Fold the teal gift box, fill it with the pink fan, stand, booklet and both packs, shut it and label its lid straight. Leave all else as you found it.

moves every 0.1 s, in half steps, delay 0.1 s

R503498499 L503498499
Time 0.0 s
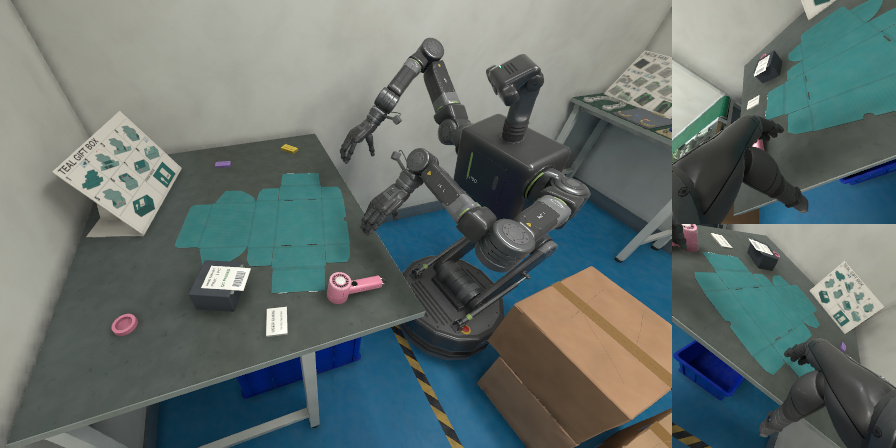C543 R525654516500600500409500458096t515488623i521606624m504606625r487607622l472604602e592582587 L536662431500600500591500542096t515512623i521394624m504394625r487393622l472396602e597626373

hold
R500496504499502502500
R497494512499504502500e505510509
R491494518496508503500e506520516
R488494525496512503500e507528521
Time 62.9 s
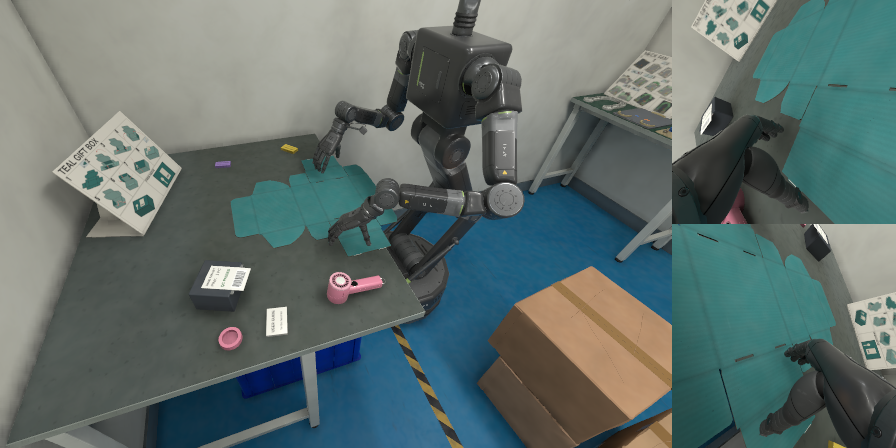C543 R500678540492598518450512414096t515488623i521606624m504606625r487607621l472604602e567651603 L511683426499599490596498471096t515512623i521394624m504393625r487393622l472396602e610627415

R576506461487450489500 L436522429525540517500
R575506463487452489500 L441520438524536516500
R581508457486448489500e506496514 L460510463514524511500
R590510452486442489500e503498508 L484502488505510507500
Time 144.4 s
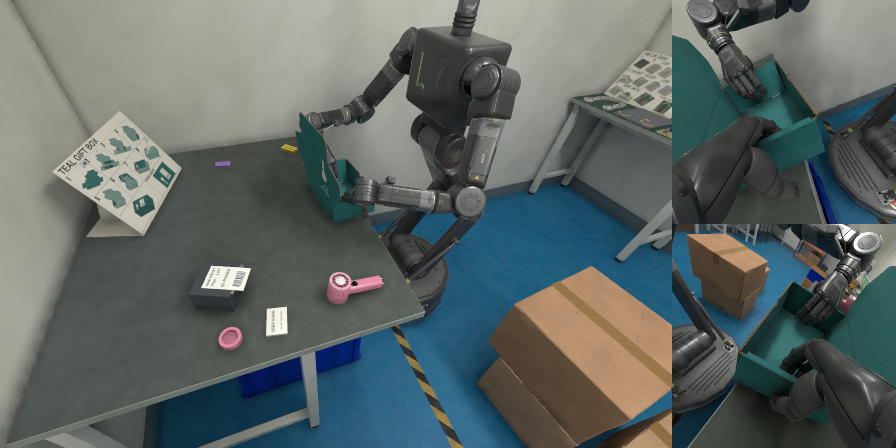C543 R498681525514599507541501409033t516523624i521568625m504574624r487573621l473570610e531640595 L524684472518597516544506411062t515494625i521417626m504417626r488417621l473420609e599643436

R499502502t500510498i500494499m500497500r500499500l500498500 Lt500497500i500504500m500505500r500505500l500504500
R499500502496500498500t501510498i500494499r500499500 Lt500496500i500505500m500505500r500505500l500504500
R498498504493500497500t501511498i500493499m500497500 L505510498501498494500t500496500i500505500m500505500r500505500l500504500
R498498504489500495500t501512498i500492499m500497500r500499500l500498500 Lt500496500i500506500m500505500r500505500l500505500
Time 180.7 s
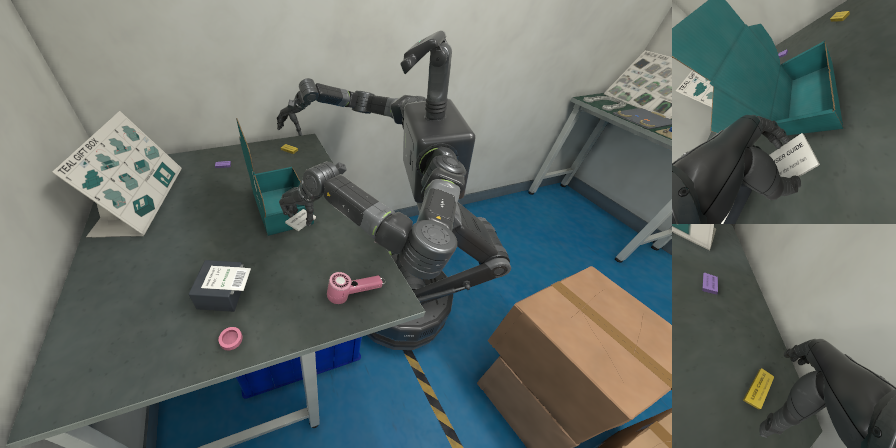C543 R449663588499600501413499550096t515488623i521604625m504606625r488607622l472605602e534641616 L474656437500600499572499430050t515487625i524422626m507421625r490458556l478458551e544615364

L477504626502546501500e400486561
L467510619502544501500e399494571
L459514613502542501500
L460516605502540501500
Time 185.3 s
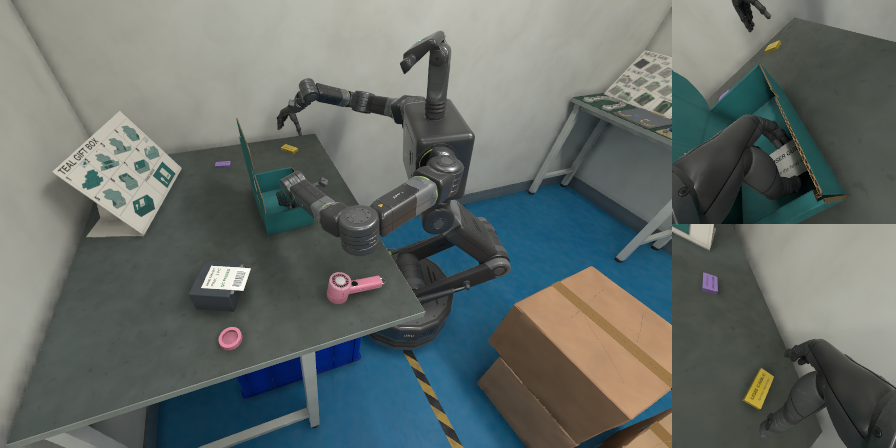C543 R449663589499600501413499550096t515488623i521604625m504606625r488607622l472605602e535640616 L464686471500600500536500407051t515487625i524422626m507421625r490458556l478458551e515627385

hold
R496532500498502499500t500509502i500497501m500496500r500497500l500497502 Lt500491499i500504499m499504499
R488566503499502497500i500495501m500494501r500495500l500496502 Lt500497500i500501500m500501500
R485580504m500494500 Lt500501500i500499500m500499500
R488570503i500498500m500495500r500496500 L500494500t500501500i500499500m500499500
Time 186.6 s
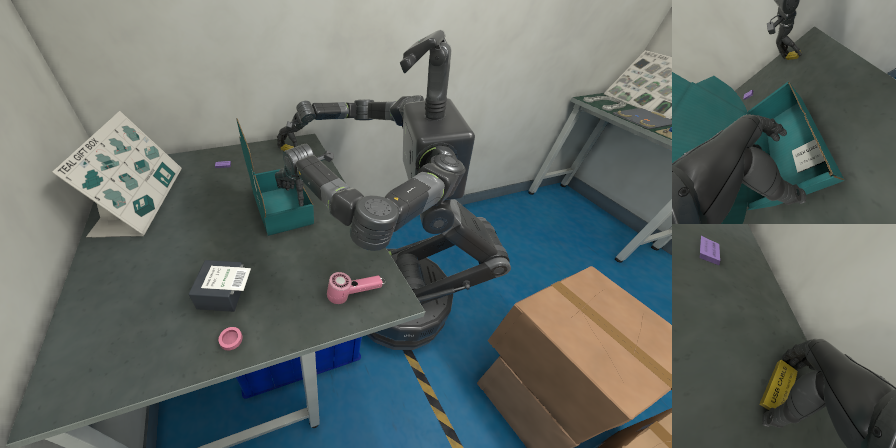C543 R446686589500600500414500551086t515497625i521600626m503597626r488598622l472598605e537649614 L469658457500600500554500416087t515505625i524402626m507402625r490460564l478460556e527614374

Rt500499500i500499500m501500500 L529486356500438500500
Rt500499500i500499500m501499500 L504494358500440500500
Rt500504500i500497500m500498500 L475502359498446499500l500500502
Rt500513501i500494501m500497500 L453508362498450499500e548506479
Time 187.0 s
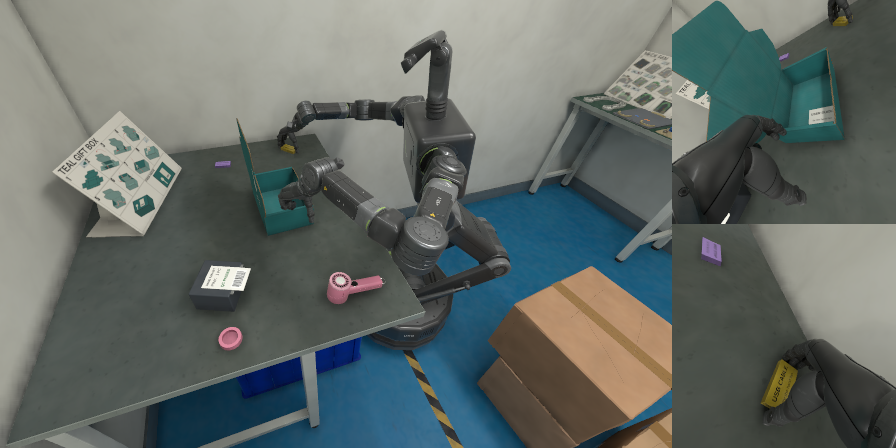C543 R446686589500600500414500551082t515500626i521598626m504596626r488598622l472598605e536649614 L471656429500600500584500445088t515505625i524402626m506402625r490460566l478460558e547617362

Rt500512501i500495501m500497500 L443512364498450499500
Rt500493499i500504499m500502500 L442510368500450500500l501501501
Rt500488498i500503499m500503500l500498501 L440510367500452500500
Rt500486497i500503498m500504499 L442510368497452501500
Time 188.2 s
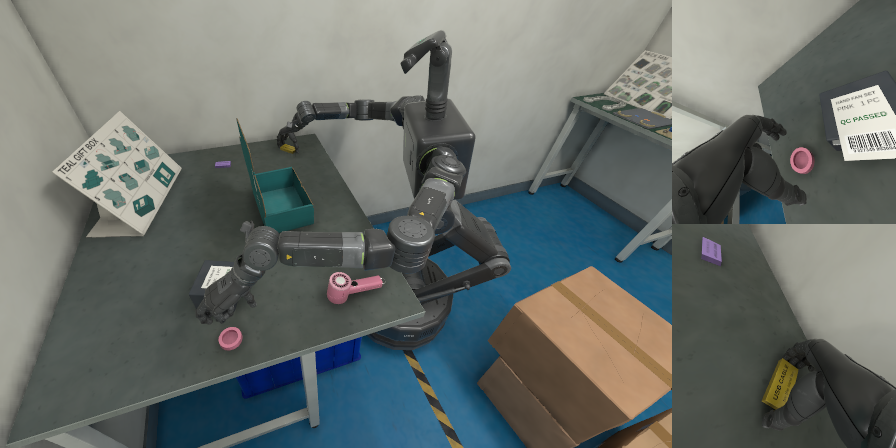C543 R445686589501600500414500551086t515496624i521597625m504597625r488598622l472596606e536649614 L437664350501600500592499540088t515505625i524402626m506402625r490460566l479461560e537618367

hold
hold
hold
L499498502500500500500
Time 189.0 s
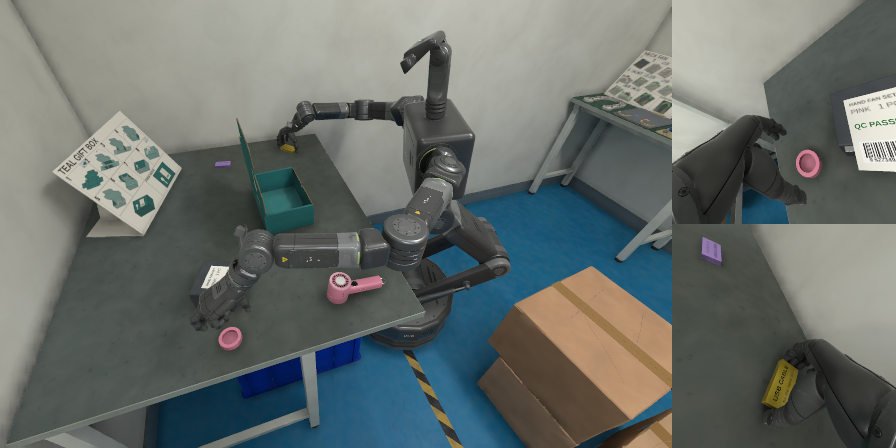C543 R445686589500600500414500551076t515502624i521592625m504593625r488595622l472583609e536649614 L436664350500600500591500541088t515505625i524402626m506402625r490460566l479461560e537617367

Rt500506500i500493500m500495500r500496500l500495500
Rt500501500i500499500m500495500r500496500l500495500
Rt500502500i500498500m499500500r500494500l500504500
Rt500509501i500495501m500499500r500493500l500508500
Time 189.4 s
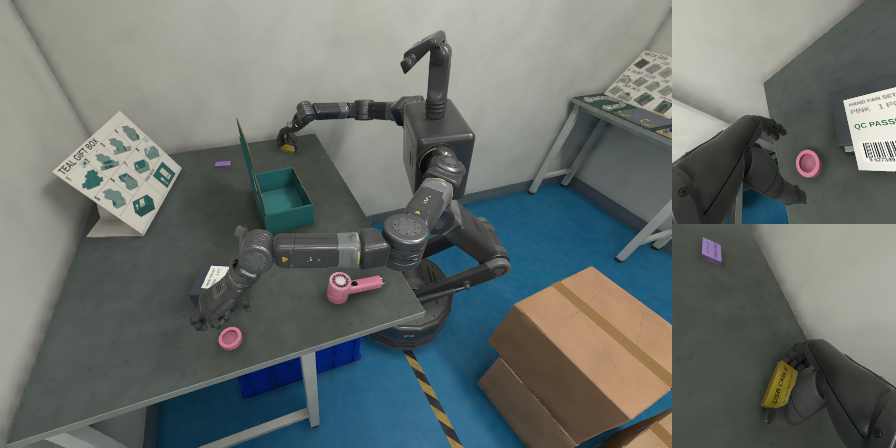C543 R446686589500600500414500551073t515502624i521590625m504590625r488590622l472579609e536649614 L436664349500600500591500541088t515505625i524402626m506402625r490460566l479461560e537617367

Rt500515501i500492501
Rt500518500i500491501m500497500r500499500
Ri500492500
Rm500497500
Ri500491500
Rt500515500
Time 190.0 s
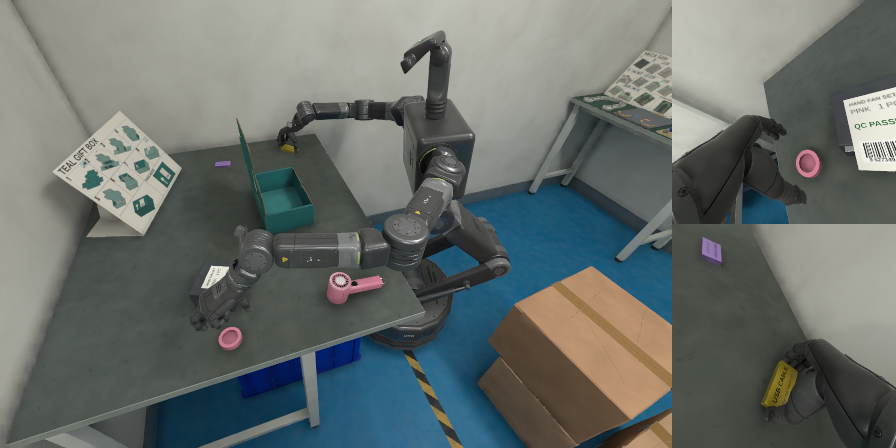C543 R446686589500600500414500551070t515504625i521589625m504590625r488590622l473587609e536649614 L436664349500600500591500541088t515505625i524402626m506402625r490460566l479461560e537617367

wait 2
R502478501
R504454500
R506420496
R509400486498498499500e482464500
R505400453498488499500e469466490
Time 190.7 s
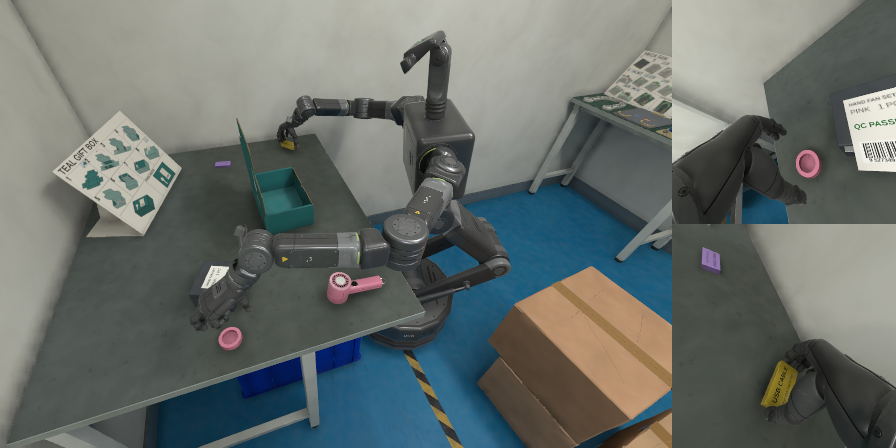C543 R446675589500600500414500551070t515504625i521589625m504590625r488590622l473587609e534644614 L436664350500600499591500541088t515505625i524402626m506402625r490460566l479461560e537617367

R500420418500476500500e458474477
R490448387500466500500
R485466373500462500500
R484478366500460500500
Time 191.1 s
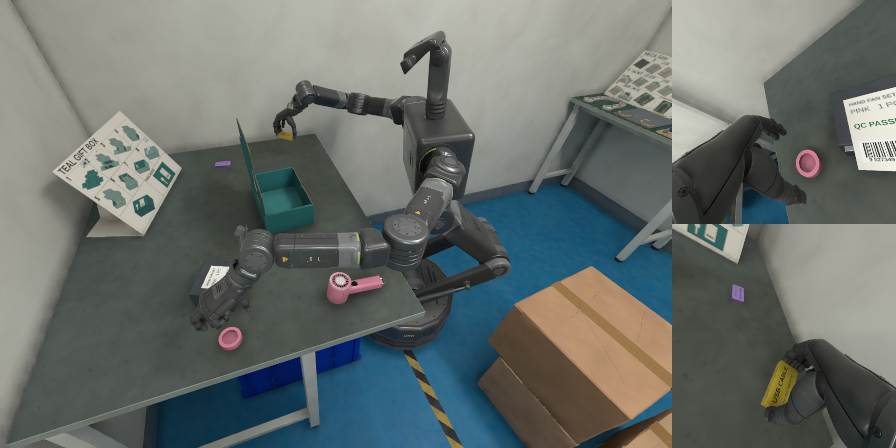C543 R445661571501600500406501535070t515504625i521589625m504590625r488590622l473587609e525641607 L436664349500600499591500541088t515505625i524402626m506402625r490460566l479461560e537618367

R487478365500458500500
R487478365500458500500
R488478368497460501500
R495482371497464501500e454490434
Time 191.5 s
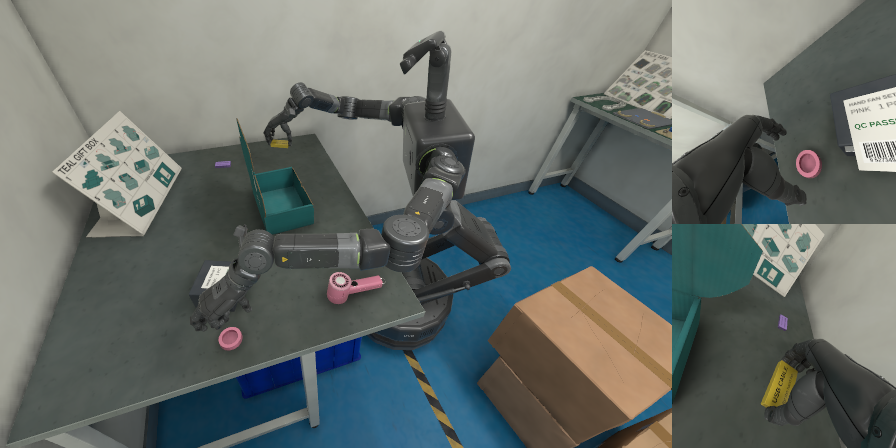C543 R442657543501600501400501506070t515504625i521589625m504590625r488590622l473587609e513640594 L436664349500600500591500541088t515505625i524402626m506402625r490460566l479461560e537618367

R506488376499468502500e460490436
R519494383499474502500e464494436
R530500388500480500500
R534500392498484499500
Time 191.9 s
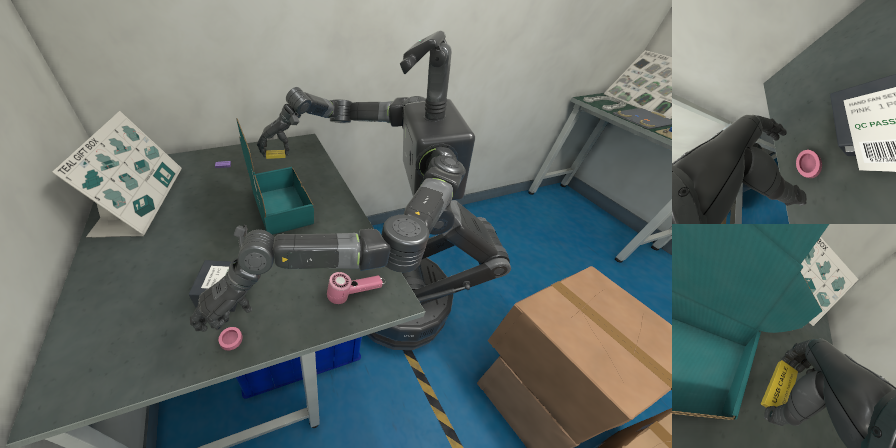C543 R444656518501600500401501485070t515504625i521589625m504590625r488590622l473587609e506639581 L436664349500600500591500541088t515505625i524402626m506402625r490460566l479461560e537618367

R539502392497486501500
R540504395499486502500
R540502395500486500500
R538502394500486500500e482492427
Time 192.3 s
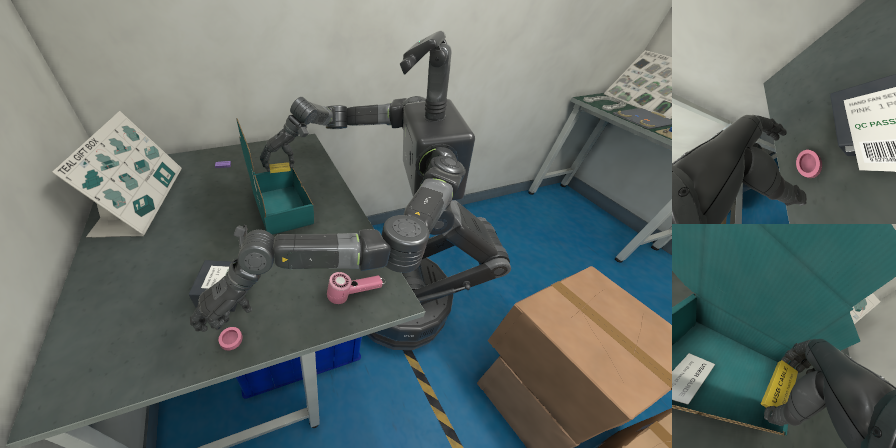C543 R451656495500600500403500475070t515504625i521589625m504590625r488590622l473587609e502640567 L436664349500600500591500541088t515505625i524402626m506402625r490460566l479461560e537618367

R539502392498486499500
R540504395497486501500
R537506400499486502500
R524522436500490500500
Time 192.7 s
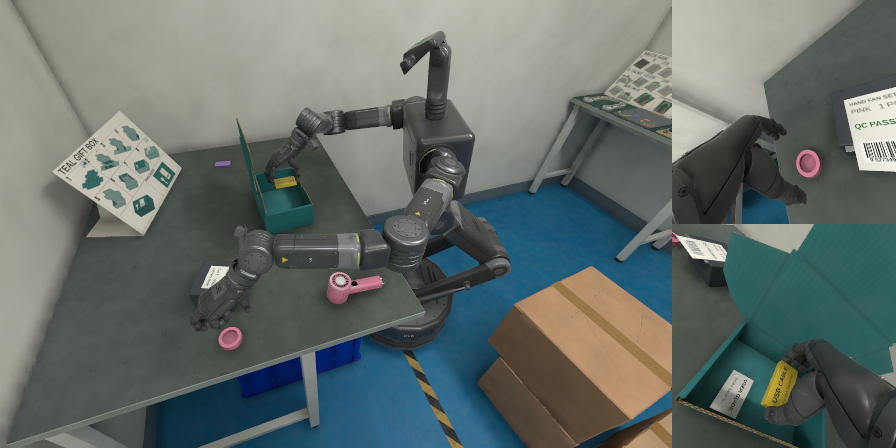C543 R459657473500600500406500465070t515504625i521589625m504590625r488590622l473587609e499639552 L436664349500600500591500541088t515505625i524402626m506402625r490460566l479461560e537618367

R510542478
R503566504 L503496504
R502576505
R504578502e512540508
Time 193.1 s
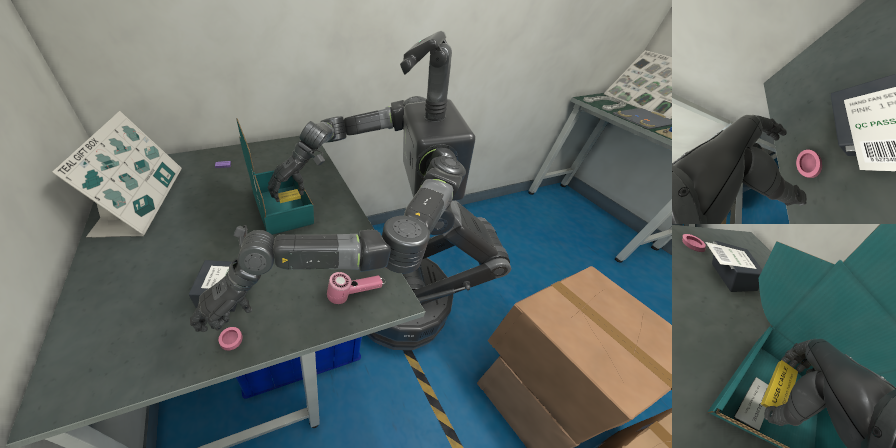C543 R461668468501600500407501463070t515504625i521589625m504590625r488590622l473587609e501646551 L436664350500600499591500541088t515505625i524402626m506402625r490460566l479461560e537618367

R504574500e512534508
R502556501
R501536503
R501516503
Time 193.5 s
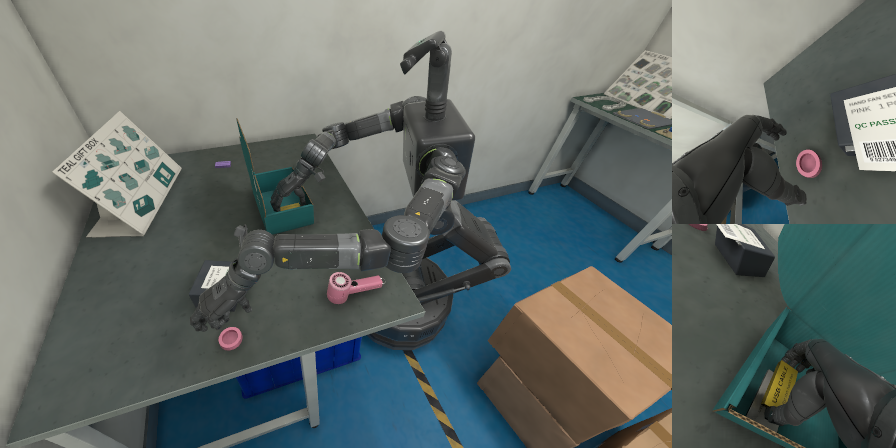C543 R461681467501600500407501463070t515504625i521589625m504590625r488590622l473587609e503652552 L436664349500600500591500541088t515505625i524402626m506402625r490460566l479461560e537617367

hold
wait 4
R503496504
hold
hold
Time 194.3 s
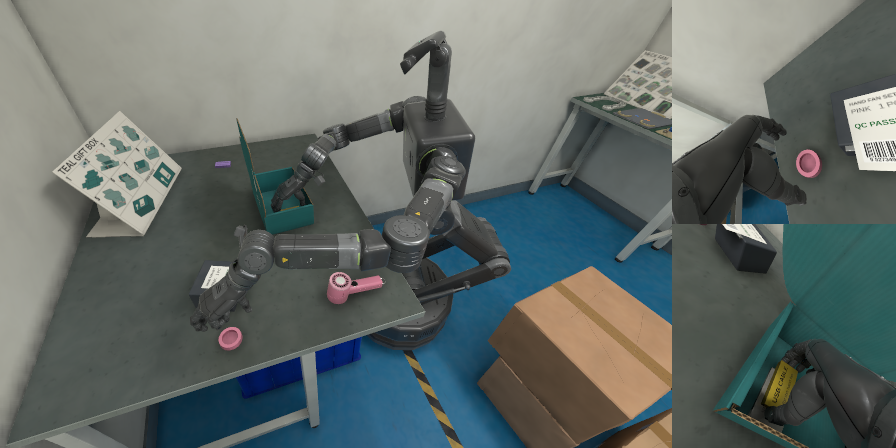C543 R461683468501600500407501463070t515504625i521589625m504590625r488590622l473587609e503652553 L436664349500600500591500541088t515505625i524402626m506402625r490460566l479461560e537617367

hold
Rt500508500i500496500m500498500r500499500 L496530500t500496500i500504500m500505500
Rt499500500i500499500m500499500r500499500 L492562498
Rt500499500i500501500m500501500r500501500l500501500 L490578497t500496500m500505500
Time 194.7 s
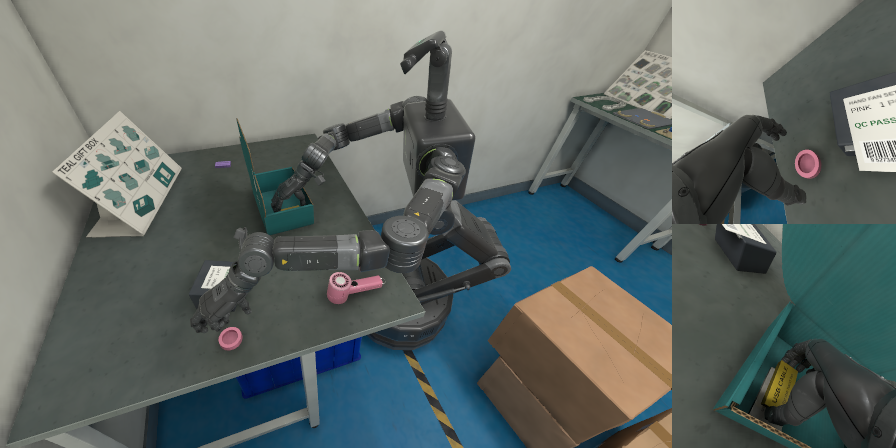C543 R461683468501600500407501463071t515504624i521590625m504590626r488590622l473587609e503652553 L435670349501600500591500541081t515502625i524406626m506406625r490460566l479461560e536620368

R502494501t500499500i500502500m500502500r500502500l500502500 L494566499t500497500i500503500m500505500e488522507
R501468503t500499500i500503500m500503500r500503500 L498550499t500496500i500504500m500505500e490514506
R501436503t500498500i500503500m500503500r500503500l500502500 L502536501m500505500
R501400503t500494500i500506500m500506500r500506500l500509497 L502530501t500497500i500504500m500505500
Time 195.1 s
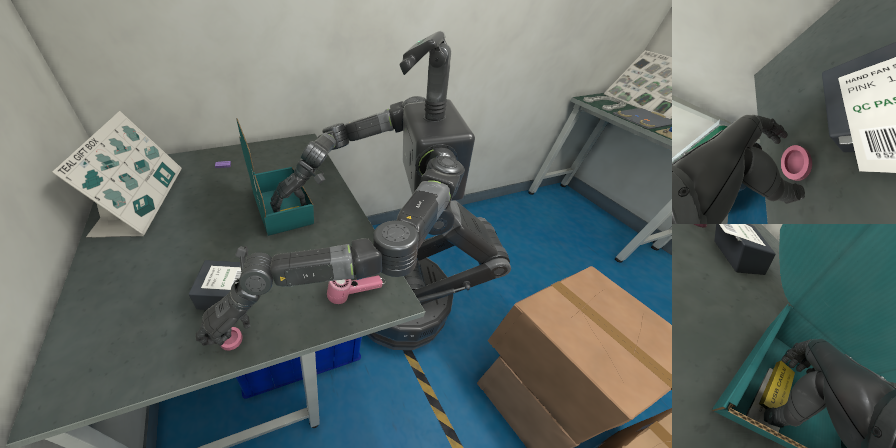C543 R461677468501600500407500463076t515501624i521593625m504593626r488593622l472589609e502649552 L434682348501600500591500541072t515498625i524410626m506411625r490460566l479461560e534623369

R502388510500498500500l500509496 L502530501t500497500i500504500m500505500
R493402543498488504500r500504500 L501516503t500497500m500505500
R483430585495478506500 Lt500497500i500504500m500505500
R477462622492470507500e519502622 Lt500497500i500504500m500505500
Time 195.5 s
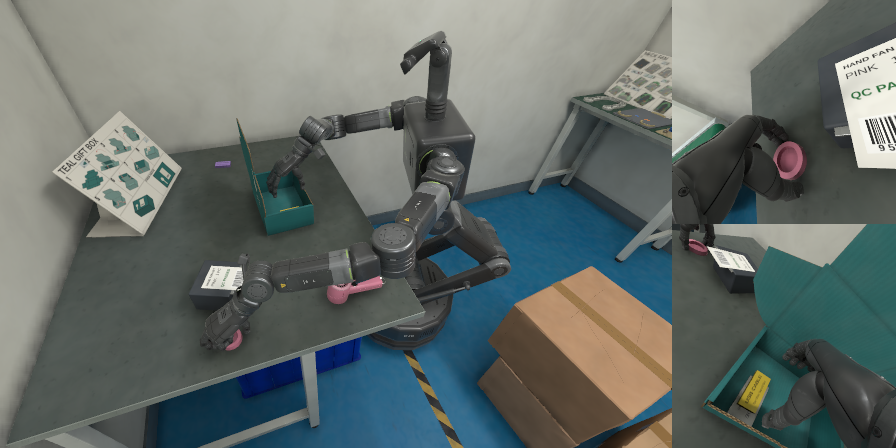C543 R459658475498600498410498456086t515496624i521597625m504598626r488598622l473595607e500641559 L434686348500600500591500541064t515494625i524414626m506417625r490460566l479461560e533625369

R474480636489464508500e535512635 L503494504t500497500i500504500m500505500
R473490640489462508500 Lt500497500i500504500m500505500
R474490636491462509500 Lt500496500i500505500m500505500
R474490638491462509500 Li500505500m500505500
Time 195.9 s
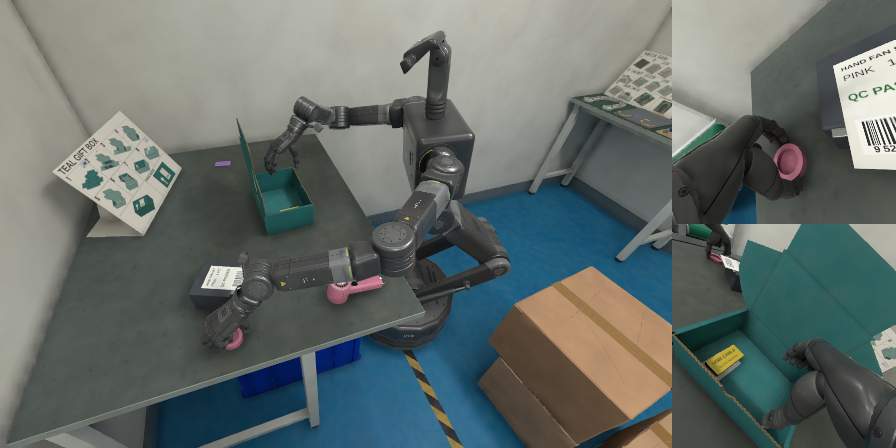C543 R453655503494599490425489435087t515496624i521597625m504598626r488598622l473595607e509644585 L434686349500600499591500541055t515491625i524419626m506423625r490460566l479461560e533625369

R473490640491462509500 Lt500501500i500505500m500501500
R473490640490462511500 Li500505500
R471490639490460511500 Li500506500m500499500
R471490639491460509500 Li500506500
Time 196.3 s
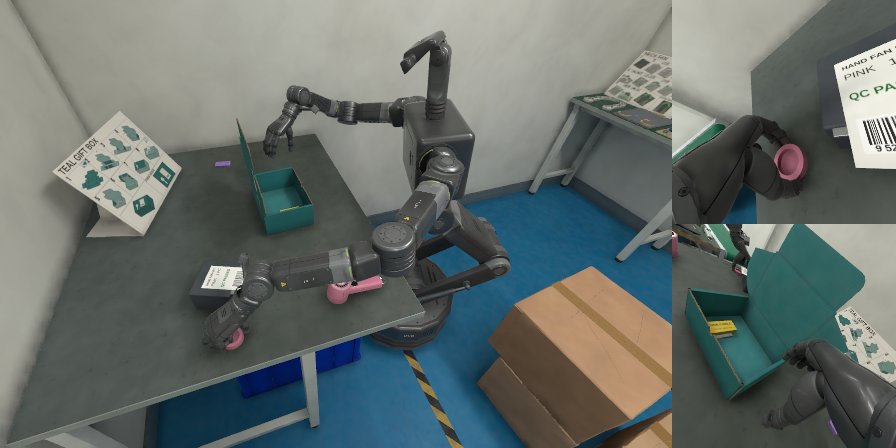C543 R447653530491598482446479418087t515496624i521597625m504598626r488598622l473595607e519646600 L434686348500600499591500541053t515492625i524425626m506424626r490460566l479461560e533625369

R473490629491464509500 Lt500498500i500502500m500502500
R486492584495476506500 Lt500491500i499503499m500505499r500499499l500500499
R497496534 Lt500485499i499505498m500507498r500500497l500500497
Lt501484498i499507498m500506498l501500497
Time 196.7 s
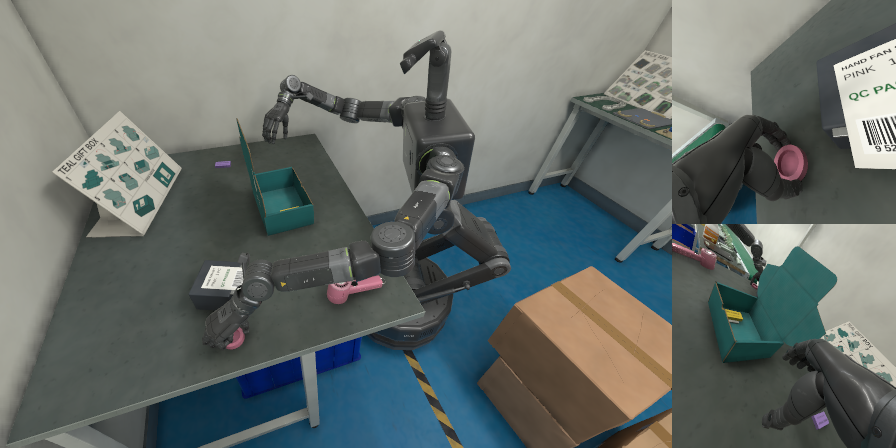C543 R443652548490596475462474411087t515496624i521597625m504598626r488598622l473595607e521645602 L434686349500600499591500541050t515491625i524426625m506426625r490460565l479461559e533625369

Lt501484498i499508498m500507498r500500497
Li499509499r500500497l501499497
R502498501 Lm500508498
L502492501r499500497
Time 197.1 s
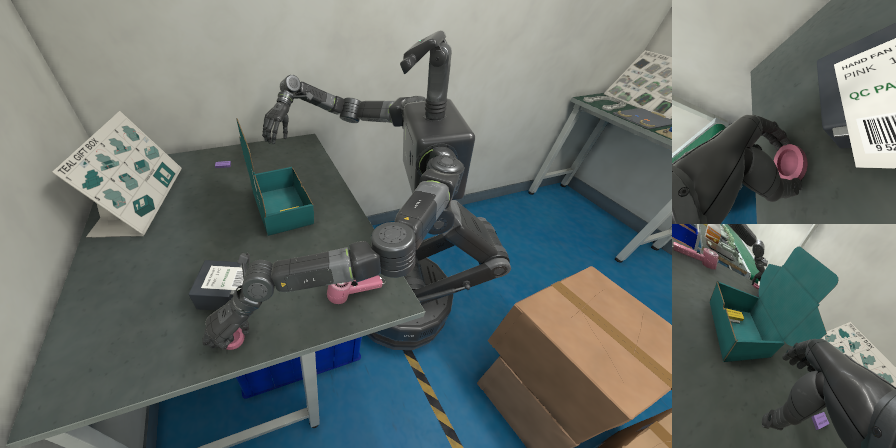C543 R443652548490597476462474411087t515496624i521597625m504598626r488598622l473595607e521644602 L434686348500600499591500541049t515490624i524427625m506426625r491460561l479460555e533625369

L504474502r499500497l500500498
L505448504
L510412511500502500500r500499497l500500498
L518392522500506500500
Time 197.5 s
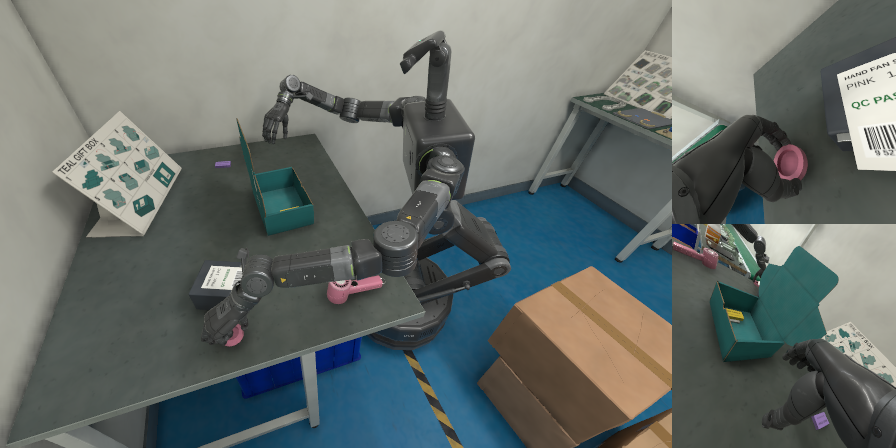C543 R443652548490597476462474411087t515496624i521597625m504598626r488598622l473595607e521644602 L435677349501600499591500540049t515490624i524427626m507426625r490460558l479460553e535622368

L535402557500518500500
L551430593500532500500r500499499l500499499e553476472
L559458622500542500500
L561478631501548498500
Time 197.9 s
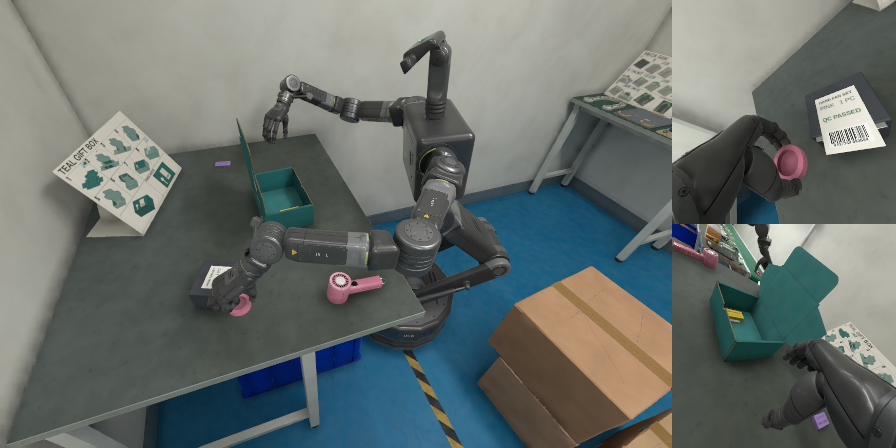C543 R443652548490597476462474411087t515496624i521597625m504598626r488598622l473595607e521645602 L443662365500600499597501523049t515490624i524427626m507426625r490459557l478459552e545617363

L562486639501550498500r499498499l500499499
L563488637501550498500
L563486637503548499500
L564486639504550497500e505494498
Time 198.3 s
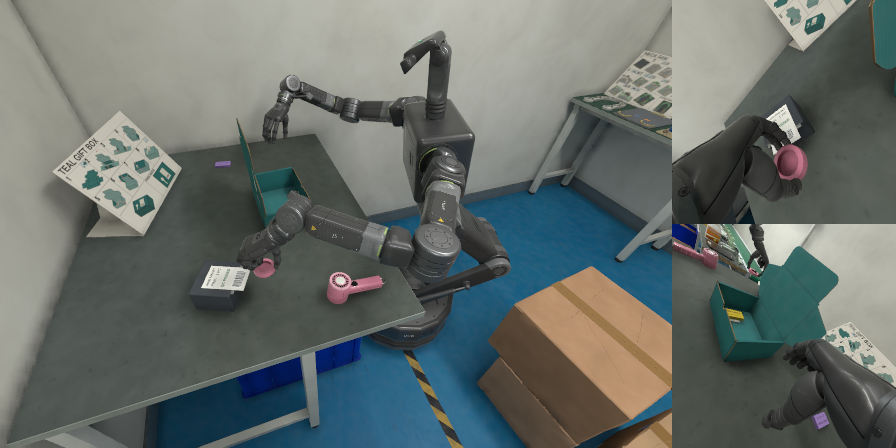C543 R443652548490597476462474411087t515496624i521597625m504598626r488598622l473595607e521645602 L455659393500600499599500488049t515490624i524427626m507426625r490457556l478458551e552618360

L563486637501550498500e497490501
L564488639501550498500
L564490639501550498500
L558488637503548499500
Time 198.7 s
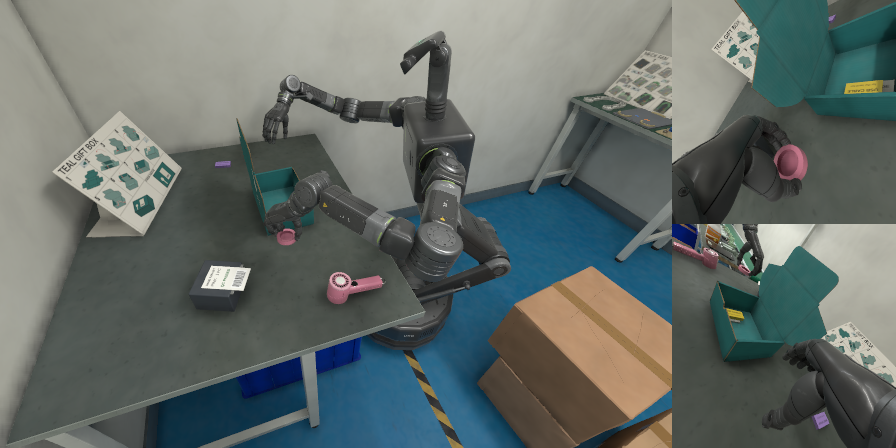C543 R443652548490597476462474411087t515496624i521597625m504598626r488598622l473595607e520645602 L467657420500600499590500456049t515490624i524427626m507426625r490457556l478458551e550617361

L544490639503548499500
L525494636501544498500e427478536
L500498629501540498500
L480500624501536498500
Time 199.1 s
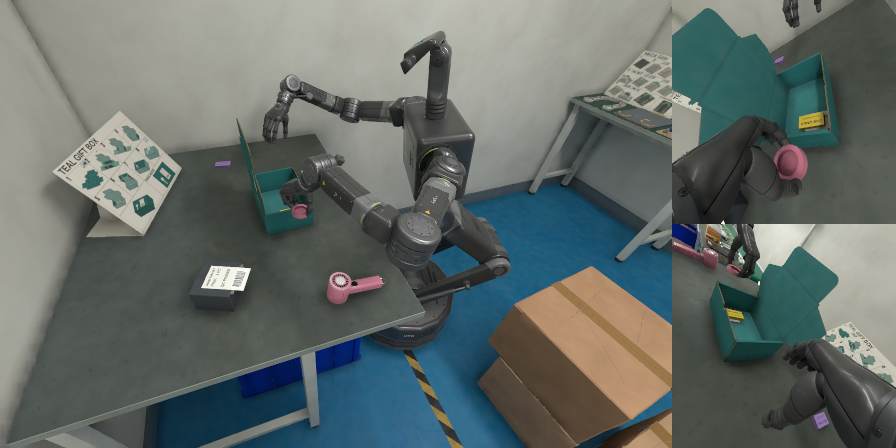C543 R443652548490597476462474411087t515496624i521597625m504598626r488598622l473595607e520644602 L472656447500600499572499430049t515490624i524427626m507426625r490457556l478458551e536613368

L467504619501532498500
L463504618502530501500e407494582
L462504617502530501500e416494586
L462504615502530501500e422500593
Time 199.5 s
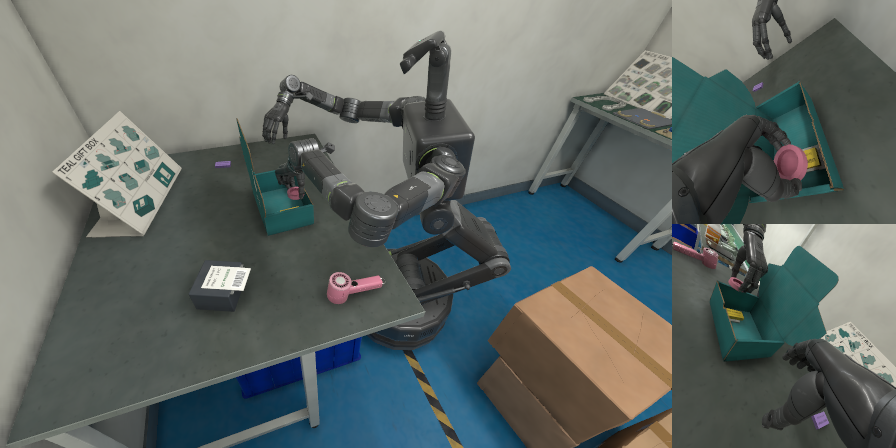C543 R443652548491597476462474411087t515496624i521597625m504598626r488598622l473595607e520645602 L465657471501600499555499416049t515490624i524427626m507426625r490457556l478458551e517612384

L462502617502532501500e426506602
L465510605502528501500
L479524567502518501500
L494548526
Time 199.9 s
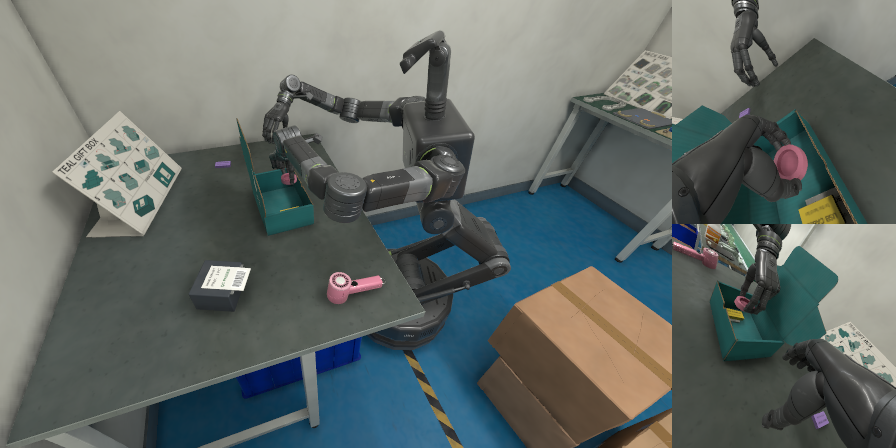C543 R443652548490597476462474411087t515496624i521597625m504598626r488598622l473595607e521644602 L458660492501600499538499407049t515490624i524427626m507426625r490457556l478458551e505614402

L501568498
L502582492e499538497
L502588496
L501580498
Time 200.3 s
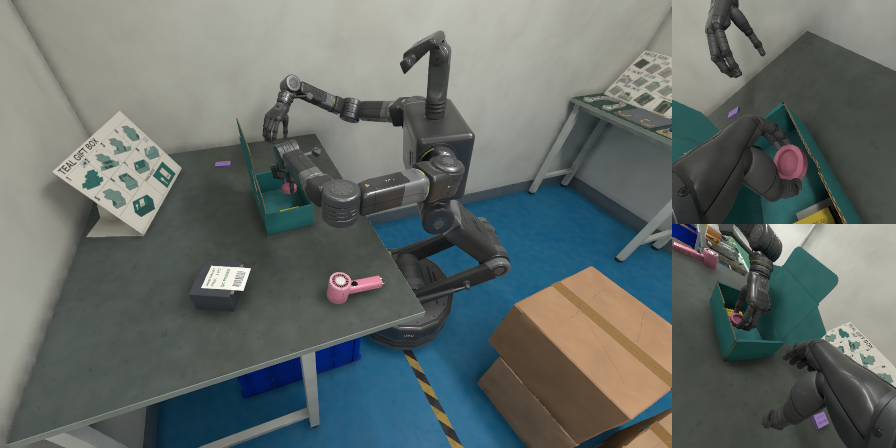C543 R443652548490597476462474411087t515496624i521597625m504598626r488598622l473595607e521644602 L457676492501600500537499407049t515490624i524427626m507426625r490457556l478458551e504622402

L503562499
L503538499
L504518497
hold
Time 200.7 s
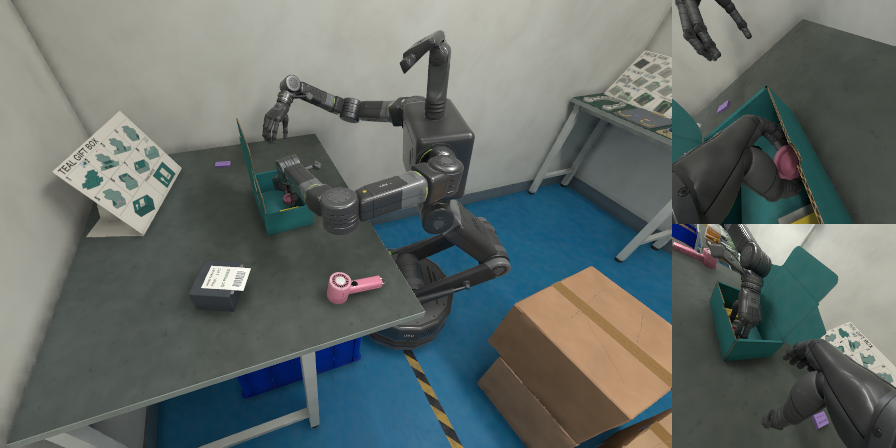C543 R443652548490597476462474411087t515496624i521597625m504598626r488598622l473595607e521644602 L457685492501600500538499407049t515490624i524427626m507426625r490457556l478458551e504627403

hold
L501500498t502484499m499507499
hold
R503502475505484498500t500505500i500494500m500495500r500495500l499493502 Lt501492500i500504499m500503499
R507508435514456494500t500511500i500489500m500489500r500489500l499488502 Lt499500500i500499500m501500500
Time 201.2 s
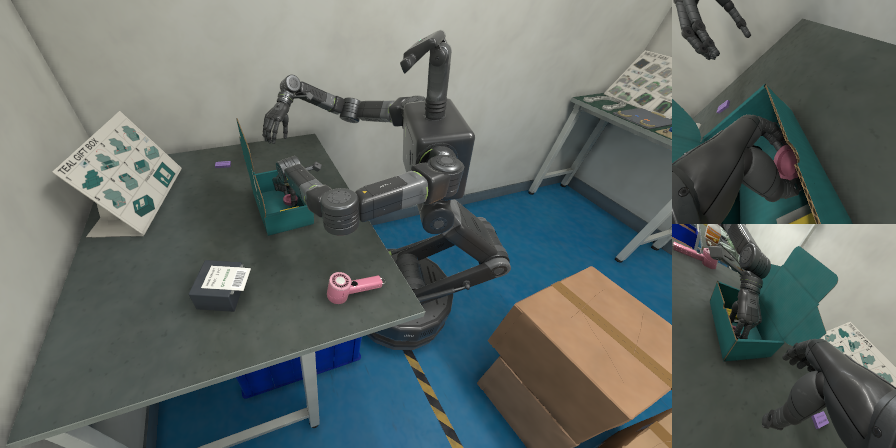C543 R443652548491597476463474411086t515496624i521597625m504598626r488598622l473595607e520644601 L457685492501600500538500407049t516491624i524427626m506426625r490457556l478458551e504627403

R511514399523434489500t500512500i500488500m500488500r500489500l499487501 Lt500501500m501499500
R512516388526428488500t500511500i500488500m500488500r500489500l500491499 Lt500501500i500498500m500498500
R514516387526428488500t500511500i500488500m500488500r500488500l500498499 L502482496t500501500i500498500m500497500
R516516388526426488500t500510500i500490500m500489500r500489500l500497500 L503448499t500502500i500497500m500497500
